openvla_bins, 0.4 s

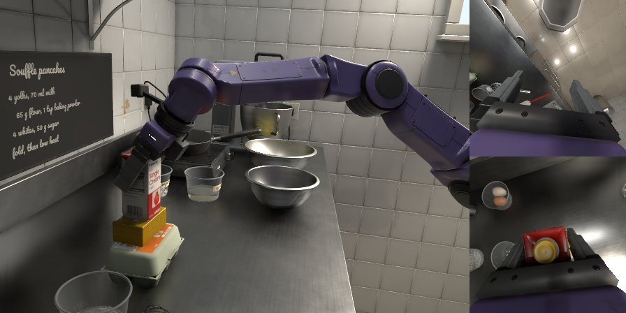R -185 36 699, -58 73 35, 26 -24 93, 75. L 313 -11 373, -6 96 27, 57 26 -78, 94. Camera 1320, 6 -96 -27

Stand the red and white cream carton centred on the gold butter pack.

146 97 115 128 128 128 255 128 128 128 128 128 128 255
